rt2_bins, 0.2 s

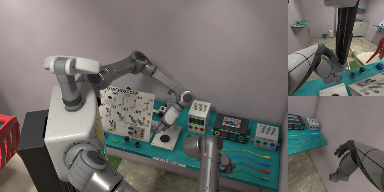R 584 -121 309, 0 0 -100, 100 0 0, 69, tips 12 8 134, 26 94 136, 7 94 135, -11 44 71. L 407 327 188, -52 28 -81, 50 87 -1, 49, tips 13 -18 134, 26 -83 136, 7 -84 135, -11 -43 71. Base. Camera 234 -858 1362, 7 78 -62, 99 -14 -7

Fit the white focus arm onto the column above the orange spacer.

0 128 128 128 128 128 128 84 128 128 128 128 128 128 128 128 128 128 128 128 135 155 146 118 124 107 95 128 132 128 128 123 128 128 124 128 128 128 128 128 128 128
